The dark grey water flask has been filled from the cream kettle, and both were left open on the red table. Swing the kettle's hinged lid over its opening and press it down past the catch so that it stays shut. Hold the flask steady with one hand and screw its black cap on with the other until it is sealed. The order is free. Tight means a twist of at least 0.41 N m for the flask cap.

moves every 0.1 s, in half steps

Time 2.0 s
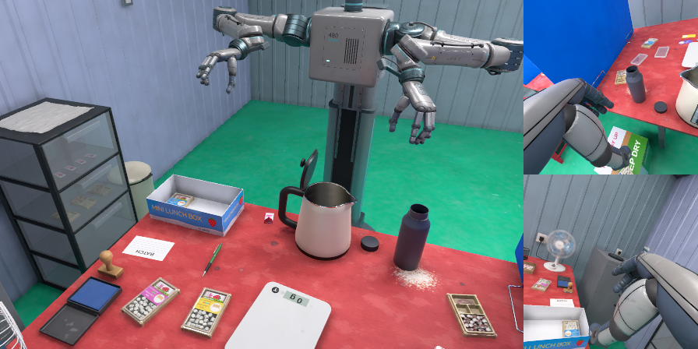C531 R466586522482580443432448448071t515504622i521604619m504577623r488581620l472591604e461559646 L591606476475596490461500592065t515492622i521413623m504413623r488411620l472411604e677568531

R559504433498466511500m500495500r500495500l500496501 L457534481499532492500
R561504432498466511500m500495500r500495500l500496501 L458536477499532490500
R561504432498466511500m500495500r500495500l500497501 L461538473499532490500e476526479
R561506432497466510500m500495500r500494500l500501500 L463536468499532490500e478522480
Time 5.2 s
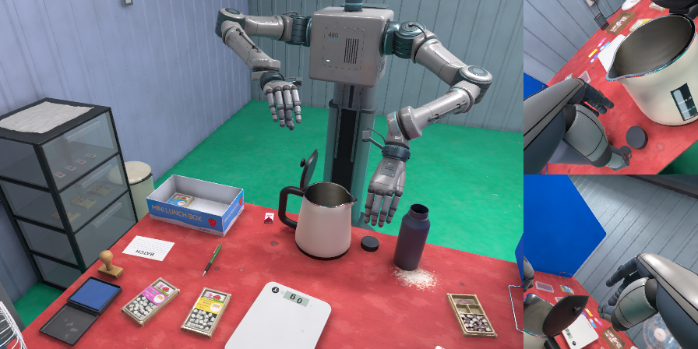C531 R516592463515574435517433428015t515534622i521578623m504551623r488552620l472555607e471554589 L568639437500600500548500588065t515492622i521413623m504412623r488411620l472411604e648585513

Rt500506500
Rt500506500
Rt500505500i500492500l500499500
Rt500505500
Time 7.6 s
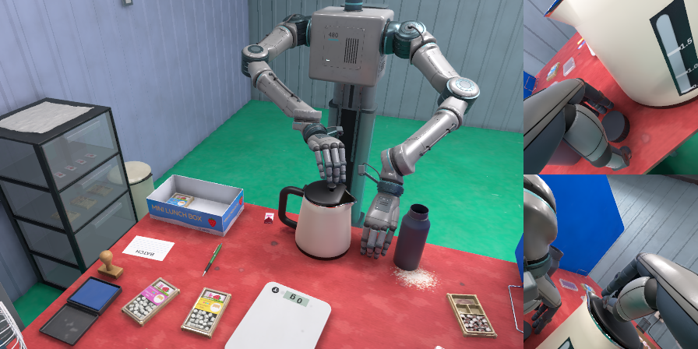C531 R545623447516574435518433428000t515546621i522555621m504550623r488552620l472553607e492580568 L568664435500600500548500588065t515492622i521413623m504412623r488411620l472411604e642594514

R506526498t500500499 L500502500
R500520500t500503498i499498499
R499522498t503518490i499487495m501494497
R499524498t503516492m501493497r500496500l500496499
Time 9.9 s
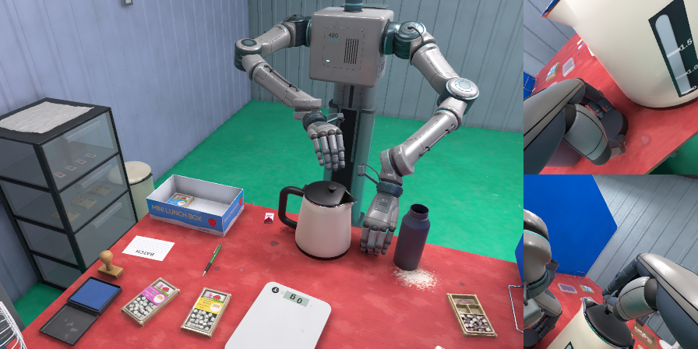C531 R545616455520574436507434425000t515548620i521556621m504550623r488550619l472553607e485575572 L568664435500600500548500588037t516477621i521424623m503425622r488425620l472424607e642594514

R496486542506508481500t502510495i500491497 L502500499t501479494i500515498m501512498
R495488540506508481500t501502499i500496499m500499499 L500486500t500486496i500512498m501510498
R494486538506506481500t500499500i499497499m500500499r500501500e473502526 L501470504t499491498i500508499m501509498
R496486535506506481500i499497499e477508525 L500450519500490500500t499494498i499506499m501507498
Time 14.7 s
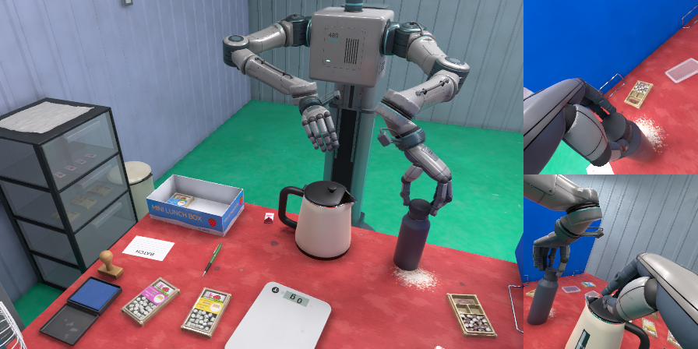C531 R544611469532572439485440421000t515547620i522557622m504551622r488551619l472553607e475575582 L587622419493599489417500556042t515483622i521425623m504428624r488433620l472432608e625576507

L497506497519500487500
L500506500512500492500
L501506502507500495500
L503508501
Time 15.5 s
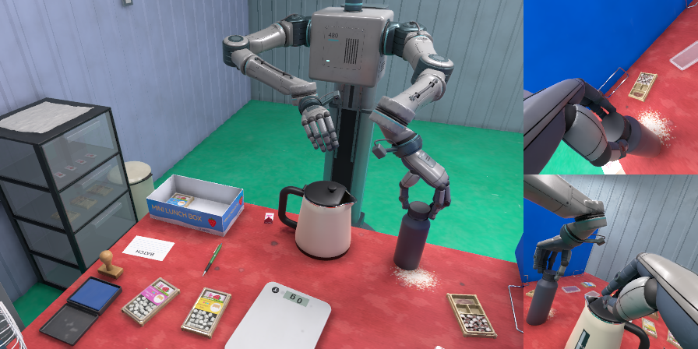C531 R544610469532572439485440421000t515547620i522557622m504551622r488551619l472553607e475575582 L587624419500600500417500556042t515483622i521425623m504429624r488433620l472432608e616574507

hold
L499506498
hold
Lt501493499i500502500
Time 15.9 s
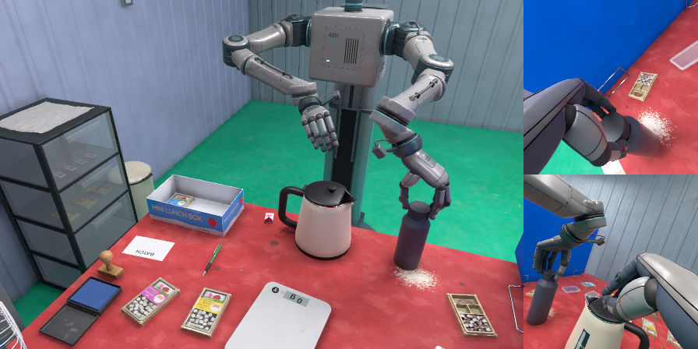C531 R544610469532572439485440421000t515547620i522557622m504551623r488551619l472553607e475575582 L587625419500600500417500556041t515483622i521425623m504429623r488433620l472432608e616574507

Lt502477494i499510498m501506498
Lt504461485i499519496m501511496
Lt506453477i499525493m501516494
L499504498500504500500t505455478m501517494
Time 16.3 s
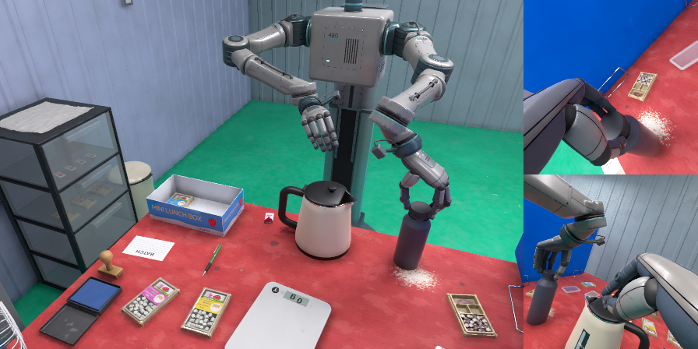C531 R544611469532572439485440421000t515547620i522557622m504551623r488551619l472553607e475575582 L587625419500600500417500556037t515479621i521427623m504427623r488433620l472432608e616575507

L499504498500522500500i499527493m501519494r500502500l500501500
L499504498500546500500
L501504497500564500500e585524506
L499504498500576500500t505457479i499529492m502521493
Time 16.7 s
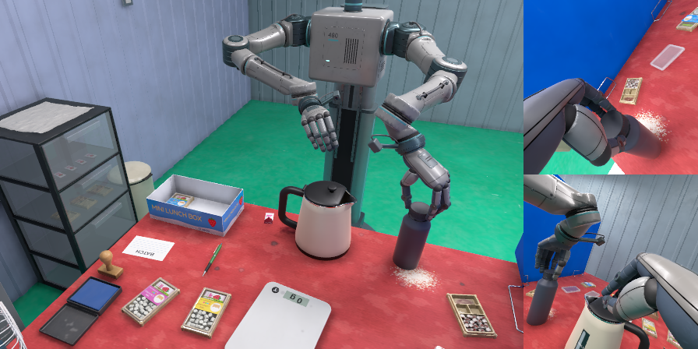C531 R544610469532572439485440421000t515547620i522557622m504551623r488551619l472553607e475575582 L587625419500600500438500578036t516477621i521426623m503426624r488435620l472433608e627577507

L497504499500584500500
L498502501498588501500
L498502501498586501500
L498502501498580501500
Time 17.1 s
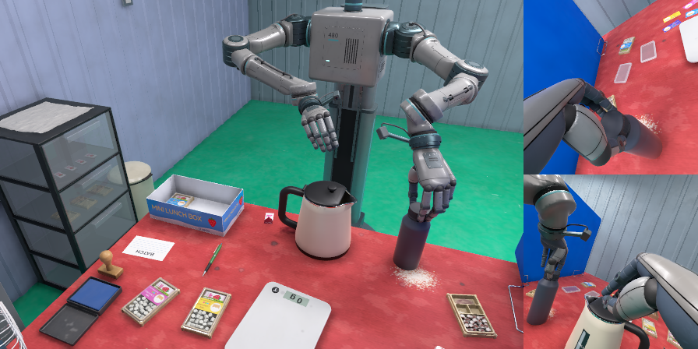C531 R544611469532572439485440421000t515547620i522557622m504551623r488551619l472553607e475575582 L586625419501600500496500600036t516477621i522426623m504426624r488435620l472433608e643580510

L497500499499556503500
L499500498499534503500
L500500500498524501500
L492500503498522501500e508482499
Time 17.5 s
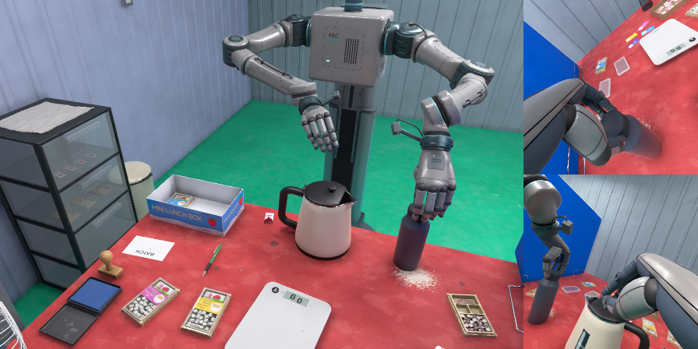C531 R544611469532572439485440421000t515547620i522557622m504551623r488551619l472553607e475575582 L586625419500600500528500596036t516477621i523426623m504426624r488435620l472433608e647580512

L492500503500520500500e506448494
L502500499501514502500e506446494
L508502497501504502500
hold
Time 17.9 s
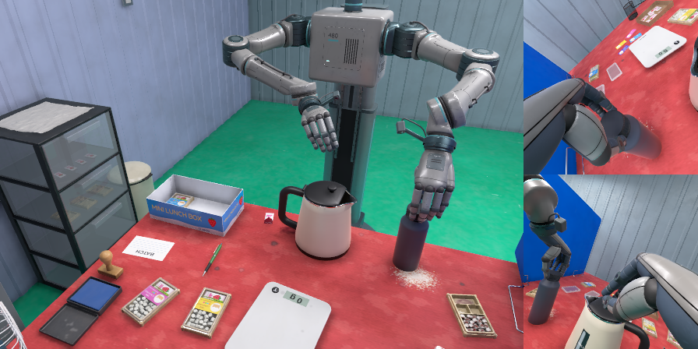C531 R544611469532572439485440421000t515547620i522557622m504551623r488551619l472553607e475575582 L586625419500600500537500593036t516477621i523426623m504426624r488435620l472433608e648572511

hold
hold
hold
L500494500
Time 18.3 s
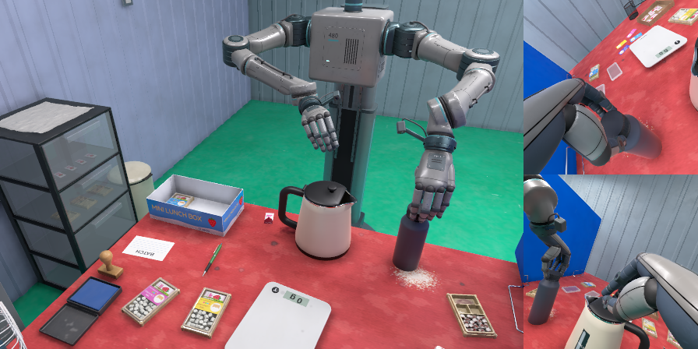C531 R544611469532572439485440421000t515547620i522557622m504551623r488551619l472553607e475575582 L586625419500600500537500593036t516477621i523426623m504426624r488435620l472433608e648572511

L500486500
L499480498m501522492
L500480500e503482501
L501486502
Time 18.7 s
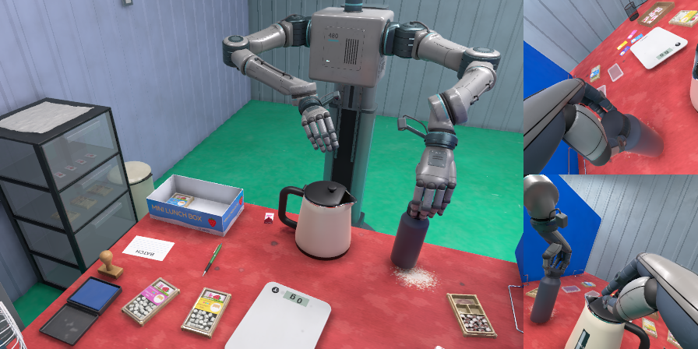C531 R544611469532573439485441421000t515547620i522557622m504551623r488551619l472553607e475575582 L586623419500600500537500593036t516477621i523426623m504426624r488435620l472433608e648570511

hold
hold
hold
R508508504502504493500t500499500r500501500l500501500 L496496514
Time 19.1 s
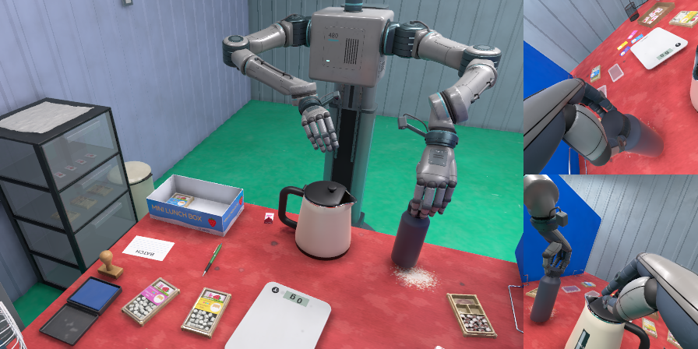C531 R544611469532573439485441421000t515547620i522557622m504551623r488551619l472553607e475575582 L586622419500600500537500593036t516477621i523426623m504426624r488435620l472433608e649569511

R517516507504506486500t499486504i500510502m499512503r499513504l497512501 L495494529
R529526511505508479500t499461505i501528502m499536504r499531505l496532499 L495494540
R534536513507510472500t499447502i500544498m499548501r499548501l499543493 L494492549
R536540513508512470500t500455498m501537499r501535498l502534491 L493496553
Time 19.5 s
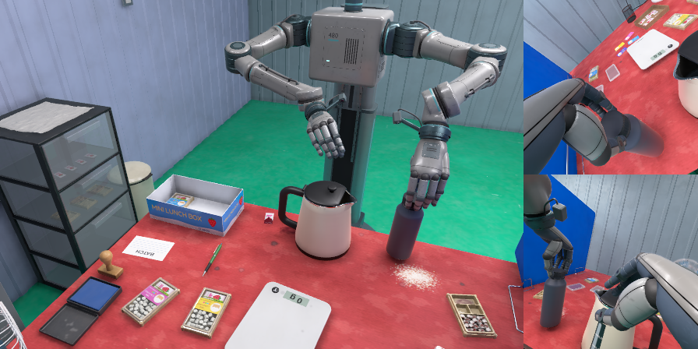C531 R550616471540570440471447420052t514515626i522582624m502582627r486580625l469582607e478581581 L585622427500600500537500593036t516477621i523426623m504426624r488435620l472433608e654568513

R536542513510512469500i499522495m502520497r501520497 L493496553
R536544511508512470500t501490497m501510497r501511497l502508496e525556498 L493496553
R534544507508512470500i500503499m501506498 L493496553
R534546505508514470500t501500500 L493496553
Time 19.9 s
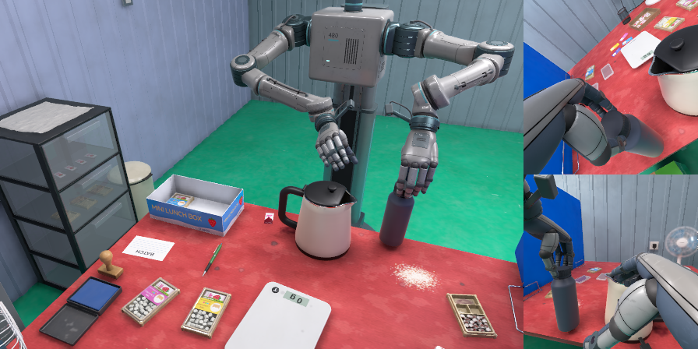C531 R558626473550563441453462420093t515490622i521604619m504604623r488604620l472601599e483592580 L583622439500600499537501593036t516477621i523426623m504426624r488435620l472433608e661567517

R535544503508512470500 L493496553t505458480m501523491
R534542499508512470500t500501500 L493496553
R532540493508512470500 L493496551
R531538487508512470500 L493498551
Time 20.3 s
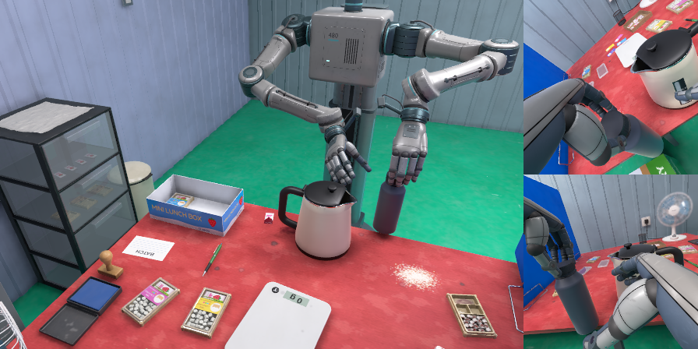C531 R566635473558554439439480424093t515490622i522604619m504605623r488605620l472602598e491602579 L582621450500600499537501593036t516478621i523427623m504427624r488435620l472433608e665567520

R529534486509512471500e543538496 L492498549
R523524486507510478500 L495496540
R514516491504506486500 L497496527
R506508494 L498498513
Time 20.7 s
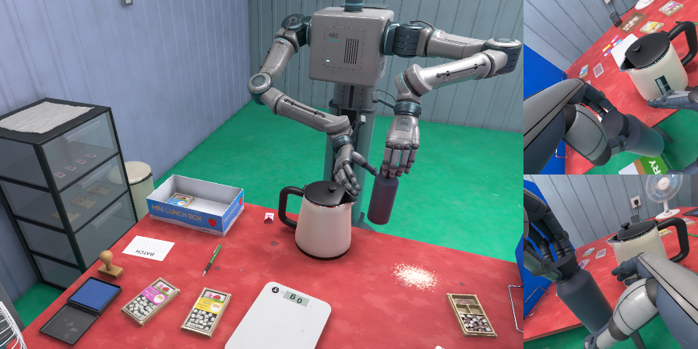C531 R571640469562547438431495428093t515490622i522604619m504605623r488605620l472602598e498608578 L580621459499600500537501593036t516478621i523427623m504427624r488435620l472433608e668567522

L499498504
R500498500500500500500
R501498502
hold
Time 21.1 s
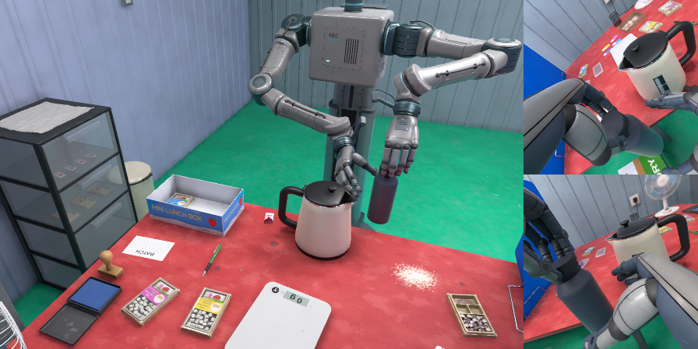C531 R571641469563547437431496428093t515490622i522604619m504605623r488605620l472602598e499608577 L580621459500600500537500593036t516478621i523427623m504427624r488435620l472433608e668567522

hold
L499496503
L499494504
hold
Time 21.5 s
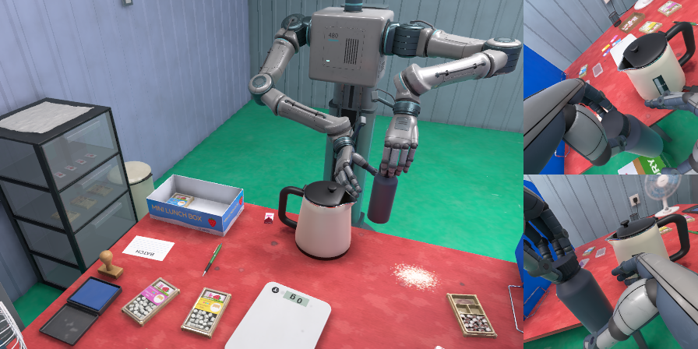C531 R571641469562547438431496428093t515490622i522604619m504605623r488605620l472602598e499608577 L580621460500600500537500593036t516478621i523427623m504427624r488435620l472433608e668567522

hold
hold
R513504489t500505500i500495502m500495500r500495500l500497502
R526508476
